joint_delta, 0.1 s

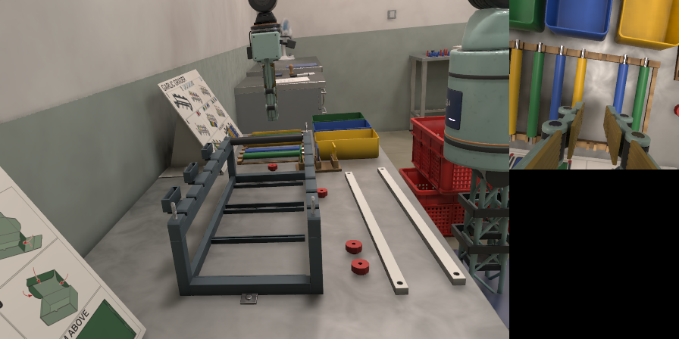R joints -4 42 118 3 20 1, 696 46 128, -1 2 -100, 0 100 2, 32. Torso joints 235. Base. Camera 599 1302 372, 13 -94 -32, -99 -10 -9

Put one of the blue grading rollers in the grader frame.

R536517502471480492500 B500500500
